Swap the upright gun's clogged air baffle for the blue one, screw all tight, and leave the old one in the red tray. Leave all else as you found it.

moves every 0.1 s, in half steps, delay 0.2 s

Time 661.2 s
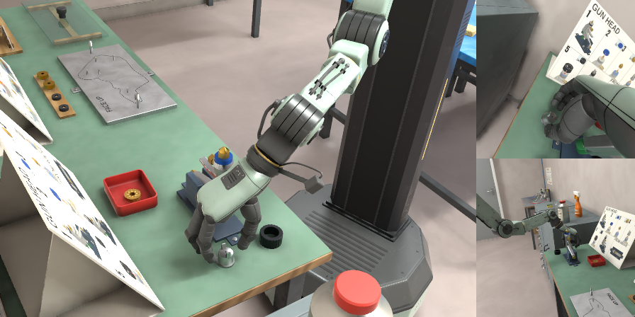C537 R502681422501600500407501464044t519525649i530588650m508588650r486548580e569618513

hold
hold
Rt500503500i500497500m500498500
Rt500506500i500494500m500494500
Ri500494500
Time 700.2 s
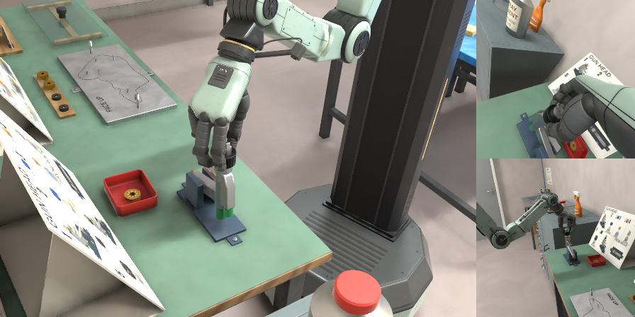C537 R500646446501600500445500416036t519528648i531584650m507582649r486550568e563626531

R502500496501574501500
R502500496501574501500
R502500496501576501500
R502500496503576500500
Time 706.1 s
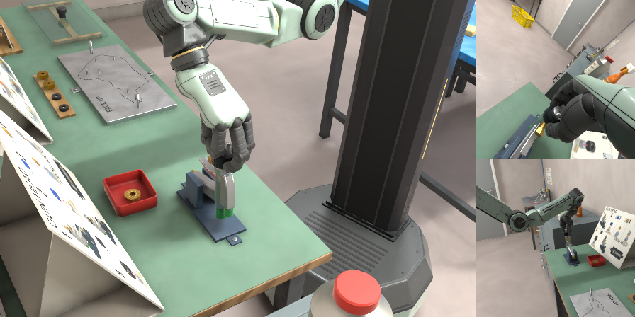C537 R500646446500600501560500420036t518528648i531583650m508583649r487548576e540607519

R501500501500582500500r500500497
R501500501500580500500t504519496r500501497
R503500500499578501500
R503500500500576503500r500501497
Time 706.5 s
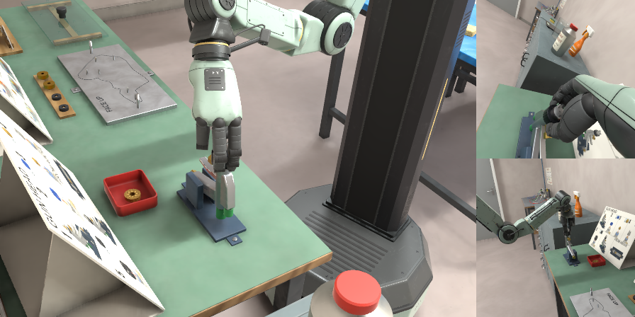C537 R500646446501600500501500400036t518528648i532583650m509583649r487549572e552620528

R503500500501574501500
R503500500501574501500t504519496r500501497
R501500499501574501500
R501500499501574501500
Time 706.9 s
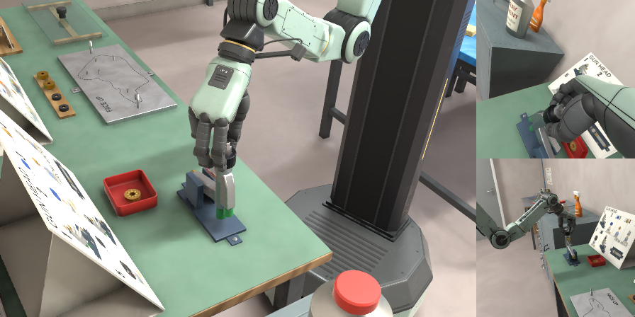C537 R500646446501600500445500416036t518528648i532583650m509583649r487550569e563626531

R503500497501574501500
R503500497501574501500
R503500497501576501500
R503500497503578500500
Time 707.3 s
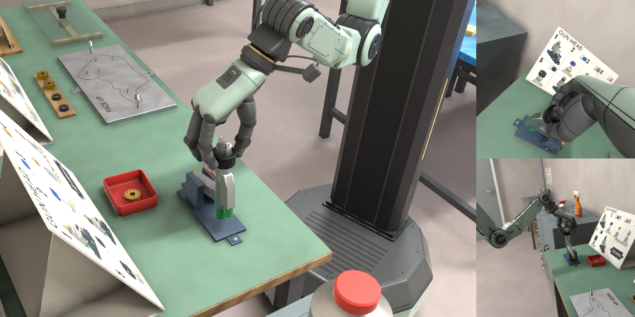C537 R500646446501600499409500459036t518528649i532583650m508583649r487551567e569626528

R502500496503580500500
R502500496503582500500t505519495r500501500
R502500496503578500500
R500500497503568500500
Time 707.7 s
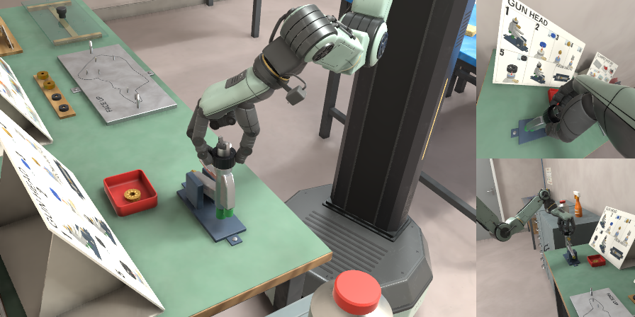C537 R500647446500600499402500519036t518528649i532583650m508583649r487551567e569621518

R500500497503550500500
R500500497501524499500
R500498497
hold
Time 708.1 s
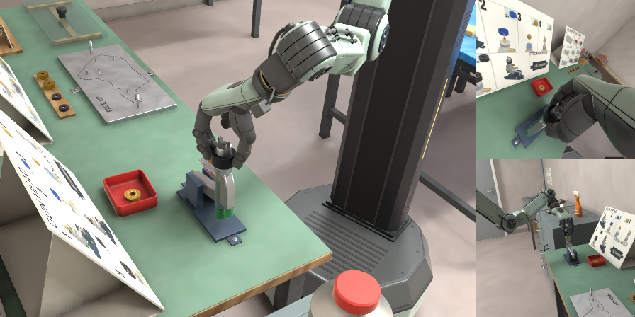C537 R500647446499600499420500560036t519528648i532583650m508582649r487551567e566613506

Rt504519496i498488497m499493498
Rt502511498i499493499m500496499
Rt500501500i500499500m500499500
R500500497t500499500i500501500m501500500
R500500497500498500500m500501500
R500500497500486500500t501500500i500501500
R500500497501464499500t501499500i500501500m500501500
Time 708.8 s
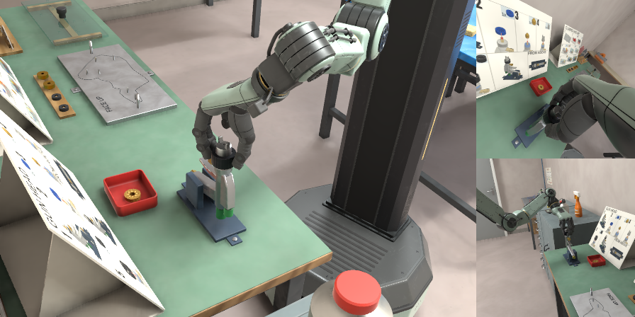C537 R500646446500600499420500560039t519526649i532584650m508584650r487551567e565612505

R501500499501444499500t500496500i500504500m500504500
R501500501500428500500t500496500i500505500m500505500r500498505
R500500503499420501500t500498500i499504500m500505500r500497508
R500502503499420501500m500502500r500497508
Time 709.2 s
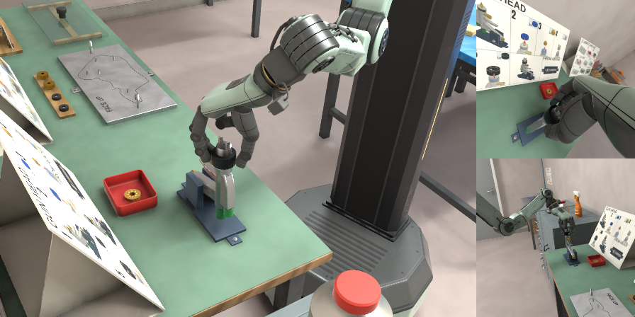C537 R500646446501600500405501531045t519523649i532587650m508587650r487551568e567616510

R499502501499422501500r500499506
R499500501500422500500m500499500r500500504
R500500500499424499500
R500500500499426499500
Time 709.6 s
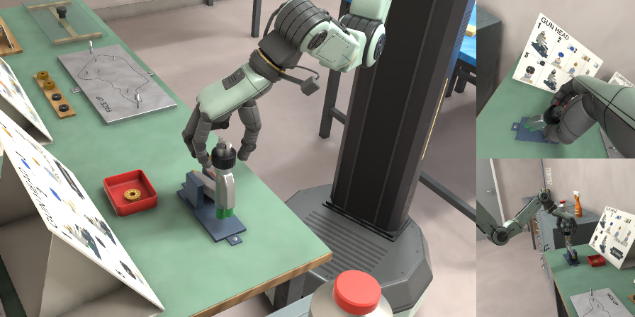C537 R500647446500600501404500471049t519522648i531590650m508590650r487548577e570625523

R499502501499426499500r500500501
R499500501499426499500
R499500501499426499500
R497500500499426499500
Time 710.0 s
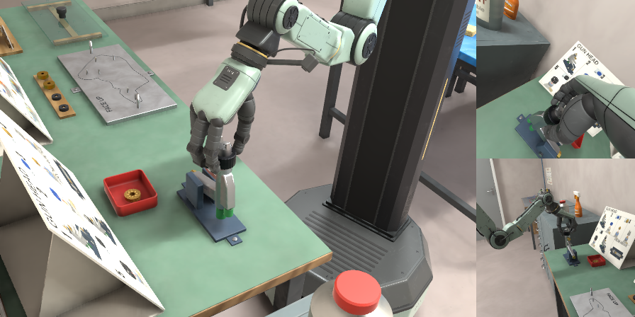C537 R500647446500600501436500423048t519522648i531590650m508590650r487548579e567627530

R497502500500426497500
R497500500500424497500
R499500501500422497500
R499500501500418497500
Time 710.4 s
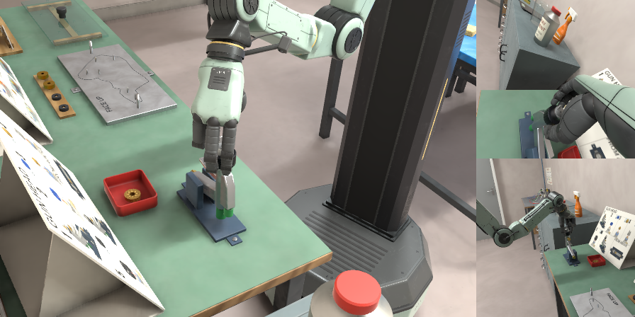C537 R500647446499600501488501401048t519522648i531590650m508590650r487548580e559623530

R500498500500416497500
R499498499500418497500
R500498500500422497500
R500498500501426499500
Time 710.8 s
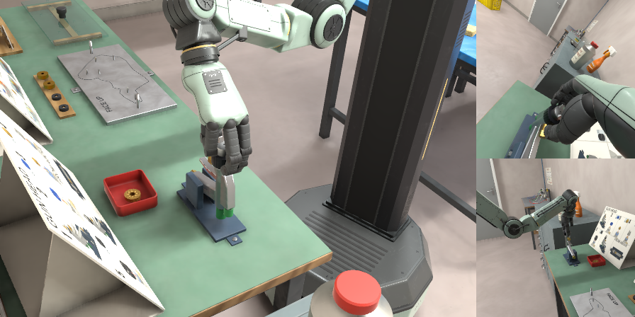C537 R500647446499600500549500413048t519522648i531590650m508590650r487548580e546614524

R500498500501436499500
R500498500501448499500
R500498500500470500500
R500498500500490500500
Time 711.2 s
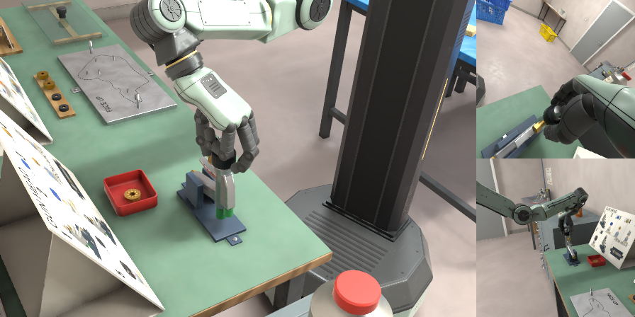C537 R500647446500600500587500450048t519522648i531590650m508590650r487548580e536600514

hold
hold
Rt500501500i500498500m500499500
Rt500504500i500494500m500495500
R500500500500502500500t500505500i500494500
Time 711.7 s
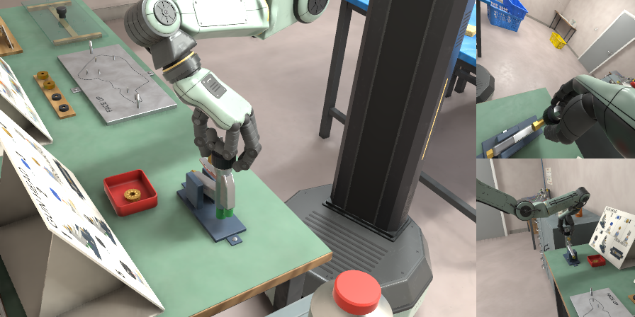C537 R500646446500600500591500458048t519522648i531590650m508590650r487548580e534595511

Ri500494500m500495500
Rt500499500m500495500
R501500501500504500500i500499499m500495500
R501500501500520500500t500504499i500496499m500499499
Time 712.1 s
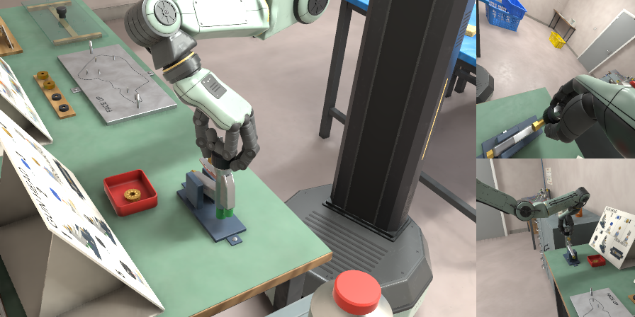C537 R500646446500600500590500457039t519526649i531584651m508584650r487548580e534595511

R499500501500538500500t501513498i499493498m500497498r500501497
R499500501500554500500t502520496i499491498m500493497r500500496
R499500501500568500500t503519496i499490498m499492497
R500500500500576500500t503519496i499489498m499491497r500500497
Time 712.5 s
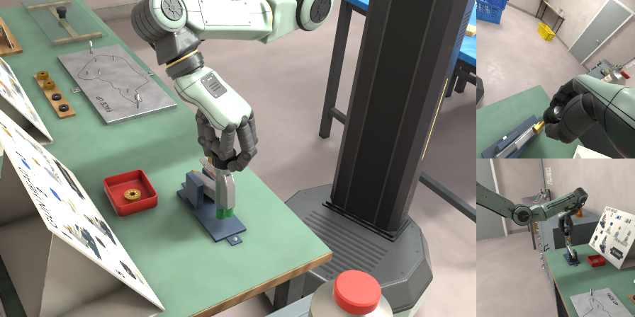C537 R500647446500600500580500439037t519527648i531582650m508583650r487549578e536600514

R500500500500580500500t503518496r500500497
R501500501500582500500r500500497
R501500501499582501500r500501497
R501500501499580501500r500501497
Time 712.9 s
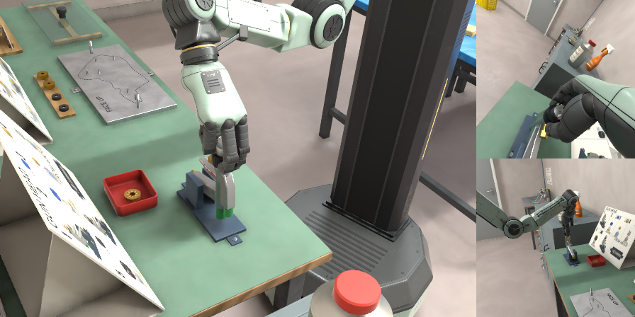C537 R500647446501600501532500405035t519528648i532582650m508582649r487549574e546614524

R501500501501578501500
R503500500501576501500i498489497r500501497
R503500500501574501500
R501500501501572501500
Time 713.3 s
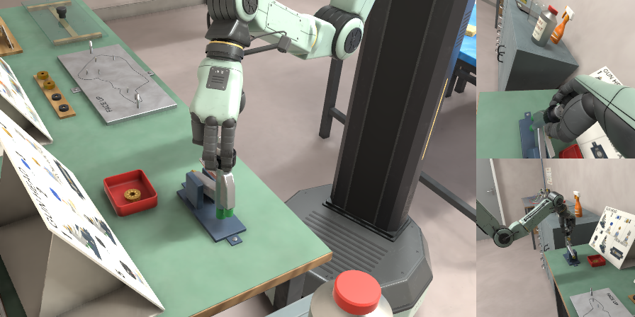C537 R500647446501600500471500404035t519528648i532582650m508582649r487550570e559624531

R501500501501572501500r500502499
R503500500501574501500
R501500499501574501500
R501500499503574500500
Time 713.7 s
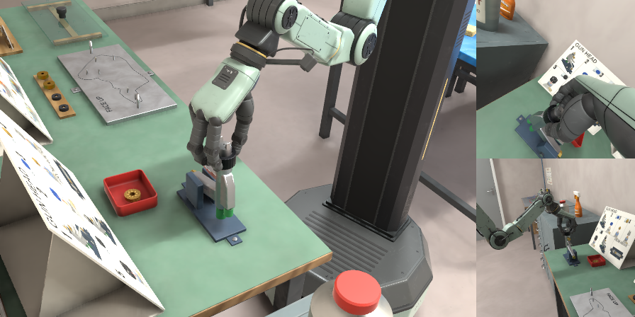C537 R500647446500600499424500435035t519528648i531582650m508582649r486552568e567627531

R501500499503576500500
R501500499503578500500
R501500499503580500500
R501500499503582500500
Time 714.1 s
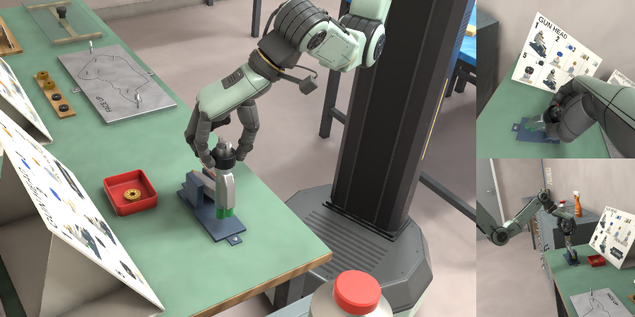C537 R500647446500600499401500488035t519528648i531582650m508582649r486552568e570625524

R501500499503578500500
R501500499503568497500
R501500499503550497500
R501500499504524499500
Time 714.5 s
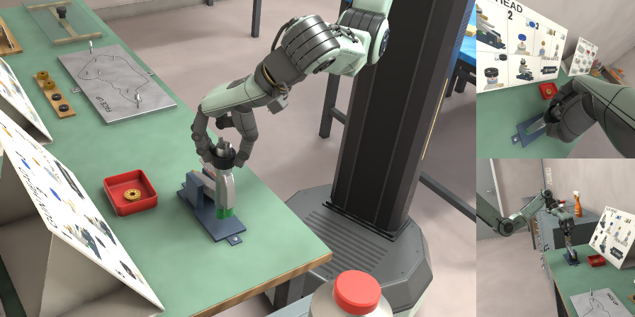C537 R500647446499600498411500546035t519528648i531582650m508582649r486552568e568617511

hold
R501500499501500499500
hold
Rt502510498i499494499m500496499
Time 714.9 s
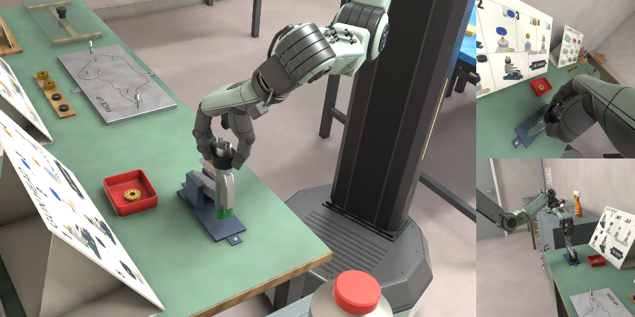C537 R500647446500600500420500560035t519528648i531582650m508582649r486552568e565612505

Rt500501500i500499500m500499500
Rt500499500i500501500m500501500
hold
R501500499500488500500t500499500i500501500m500501500
R500500500500466500500
R501500501500444500500t500496500i500504500m500504500
R501500501500426500500t501496500i499506499m500505499r500498505
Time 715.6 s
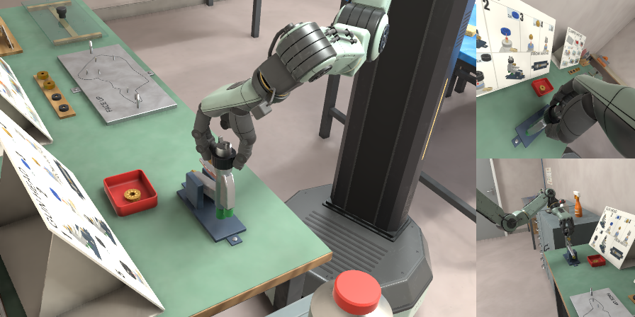C537 R500647446500600500416500554040t518526648i532585650m508585650r486552568e566612506

R499500501499418499500m500505499r500497508
R499500501497420500500t501499500i500502500m501502500r500497508
R499500501499422501500r500499506
R499500501499424501500r500499504
